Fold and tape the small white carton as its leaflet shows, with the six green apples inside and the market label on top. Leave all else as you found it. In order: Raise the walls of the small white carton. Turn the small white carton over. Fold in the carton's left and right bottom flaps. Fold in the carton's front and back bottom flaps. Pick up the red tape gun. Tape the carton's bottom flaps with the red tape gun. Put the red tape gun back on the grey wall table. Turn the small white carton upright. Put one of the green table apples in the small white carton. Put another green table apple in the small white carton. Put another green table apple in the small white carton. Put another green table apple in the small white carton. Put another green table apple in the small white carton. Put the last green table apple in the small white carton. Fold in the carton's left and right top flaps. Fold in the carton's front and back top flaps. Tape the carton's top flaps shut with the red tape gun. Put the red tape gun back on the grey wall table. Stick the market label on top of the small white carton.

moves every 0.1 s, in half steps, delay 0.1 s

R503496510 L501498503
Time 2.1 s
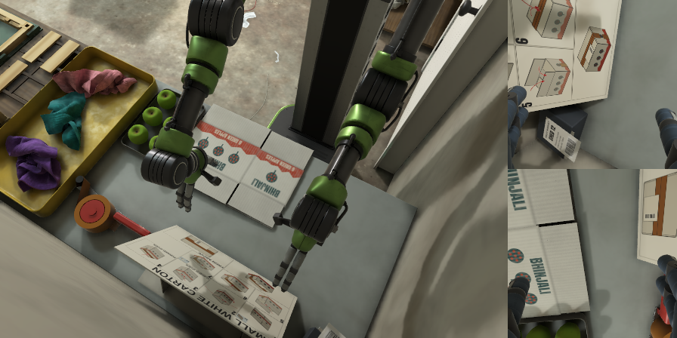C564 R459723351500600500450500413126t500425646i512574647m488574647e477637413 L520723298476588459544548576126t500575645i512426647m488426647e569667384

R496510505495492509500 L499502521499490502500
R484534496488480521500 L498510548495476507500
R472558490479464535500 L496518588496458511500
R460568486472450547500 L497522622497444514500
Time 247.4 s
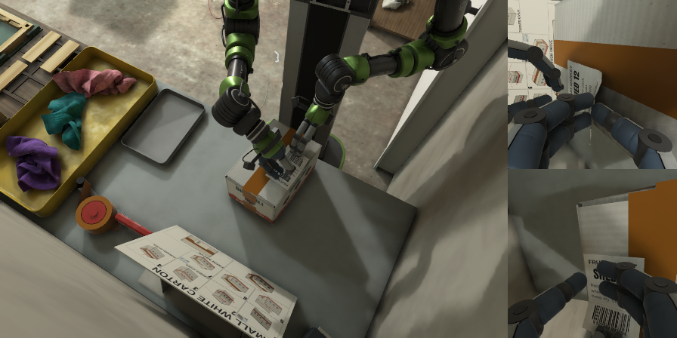C564 R515718356534591475427542553010t500486645i512513647m488514647e487692464 L527722376454562436536579550000t500506645i512493646m488494647e625684437

L497500503
R499502502 L496502505500502500500
R501518503
R502536505
R502540505 L499500502
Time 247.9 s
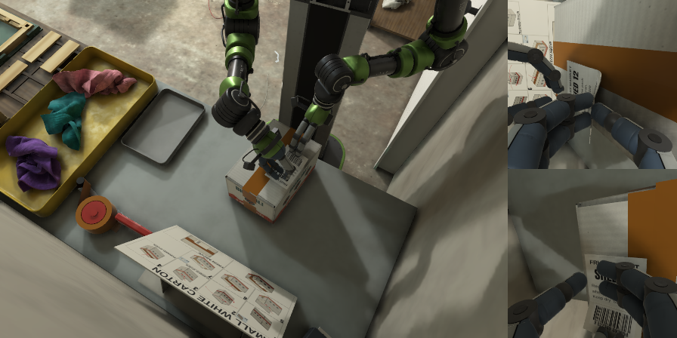C564 R515719356534591475427542553010t500486645i512513647m488514647e487692464 L526722377454562436536579550000t500506645i512493646m488494647e624684437

R501534503
R499520502
hold
Ri500503501
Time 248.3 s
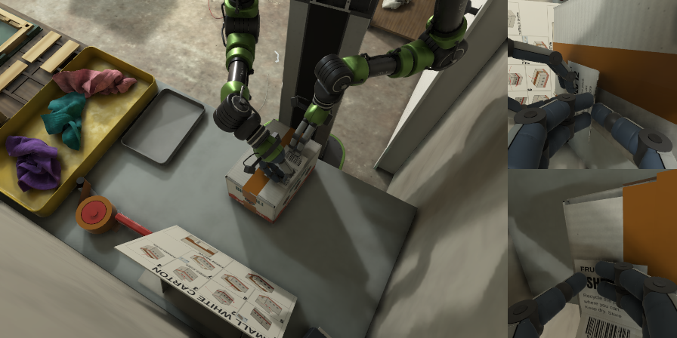C564 R515725357534590475427543553008t500486645i512511646m488511645e487692466 L526722377454562436536579550000t500507645i512493646m488493647e624684437

R504504501i500504502m500504502 Lt500492497i500507497m500506498
R507494505i500505502 Lt500491496i500508497m500507498
R511484510i500506502m500505503 Lm500508497
R518486526i500505502m500505502
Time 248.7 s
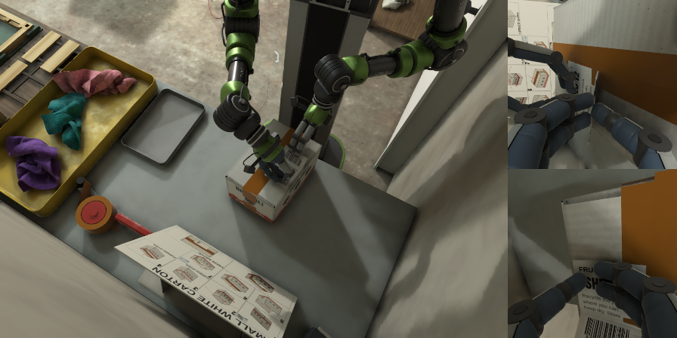C564 R515725357534591475427542553007t500486645i512510645m488510645e487692466 L526722377454562436536579550000t500506645i512493646m488493647e624684437

R525494537i500502501m500502501 Li500508496m500507497
R520510533i500499500m500499500
R512518519i500498499m500498499
R504518508
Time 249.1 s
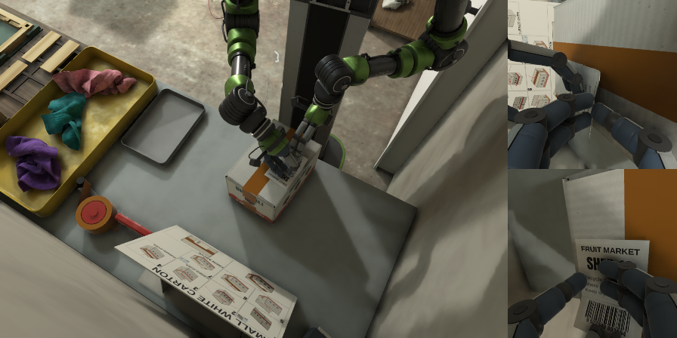C564 R519724361534591475427542553011t500486645i512515647m488514647e487691471 L526722377454562436536579550000t500506645i512494645m488494647e624684437

hold
Rm500503501
Ri500504502m500504502
Rm500505502
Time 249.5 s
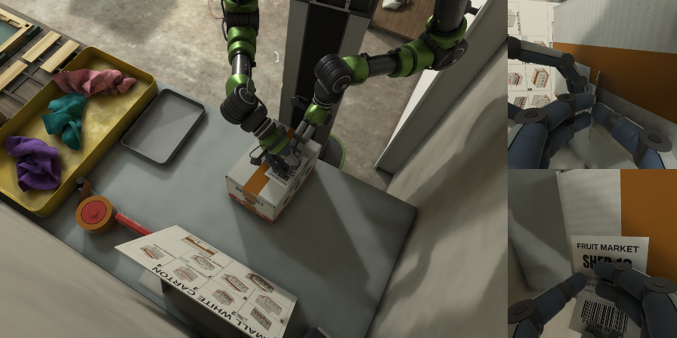C564 R519725362534590474427543553007t500486645i512510645m488510645e487691472 L526722377454562436536579550000t500507645i512494645m488493647e624684437

Ri500505503m500506503
Ri500506503m500507503
hold
Ri500507503m500508503
Lt500493497i500505498m500506498
Ri500508503m500509503 Lt500498499i500502499m500502499
Ri500508504m500510504 Lt500501500i500499500m500499500
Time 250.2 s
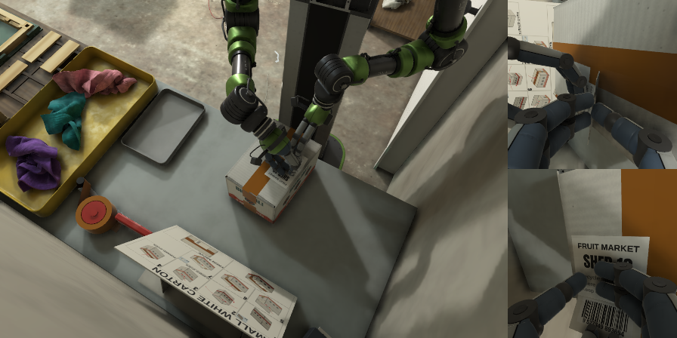C564 R519725362534590474427543553007t500486645i512511645m488510645e487691472 L526722377454562436536579550000t500507645i512494646m488493647e624684437

Ri500508504 Lt500502500i500498500m500498500
Ri500509504m500510504 Lt500503500i500497500m500496500
Rm500510503 Lt500504500i500495500m500495500
Rm500511503 Lt500508500i500494501m500493500
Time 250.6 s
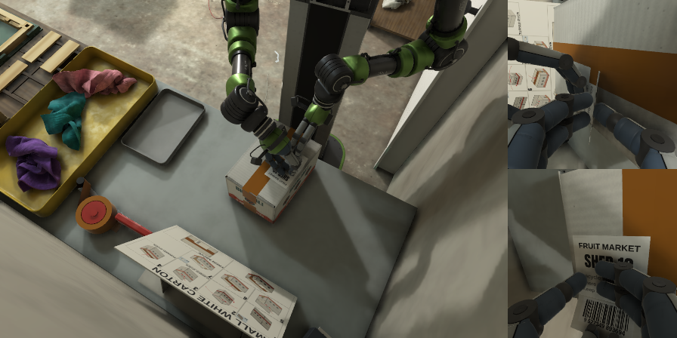C564 R519724362534590474427543553008t500486645i512511646m488511646e487691472 L526722377454562436536579550001t500509645i512491646m488491647e624684437

Ri500509503 Lt500509500m500495500
Ri500510503 Lt500508500i500497501
Rm500512504
hold
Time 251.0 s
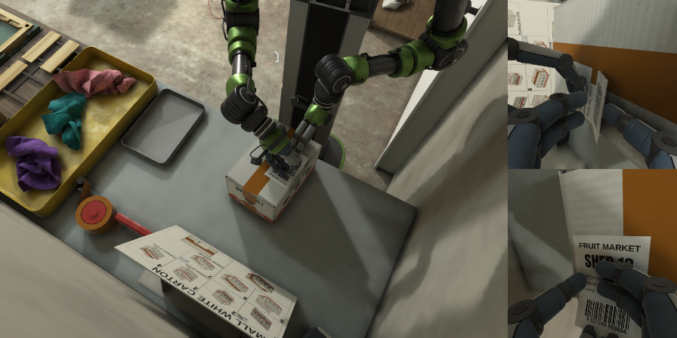C564 R519724362534590474427543553009t500486645i512512646m488511646e487691472 L526722377454562436536579550016t500519645i512486647m488485647e624684437

Li500499500
Ri500510504m500512504 Lt500499500
Lt500498500
Ri500511504m500513504 Lt500497500
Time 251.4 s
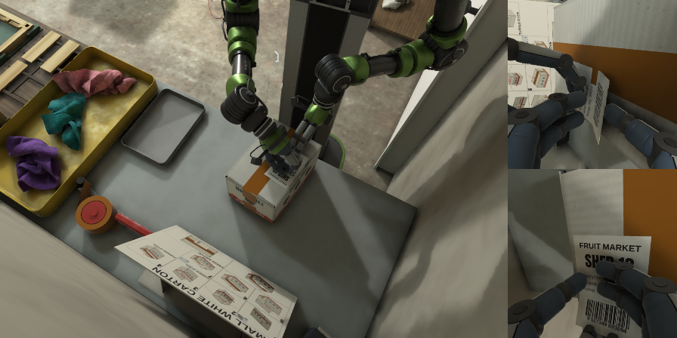C564 R519724362534590474427543553009t500486645i512512646m488512646e487691471 L526722377454562436536579550017t500519645i512485647m488485647e624684437

hold
Lt500498500
Rm500513504 L501500503
Ri500511503 L504500506t500499500
